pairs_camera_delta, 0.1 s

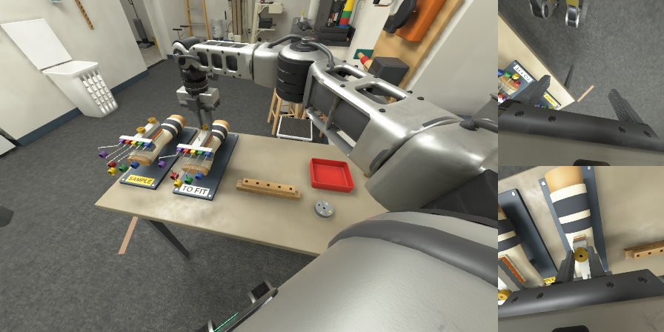R -148 -137 563, 0 68 73, 97 17 -16, 24. L -345 80 172, 0 68 73, -86 37 -35, 110. Base. Head -31 47. Camera 1275, 0 -68 -73

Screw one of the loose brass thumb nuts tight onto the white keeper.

R: position x=+0 y=+1 z=-1 rotation rx=+0.0 ry=+20.0 rz=+21.6 grip=-14 | L: position x=+0 y=+0 z=+0 | base forward=+0 left=+0 turn_left=+0.0
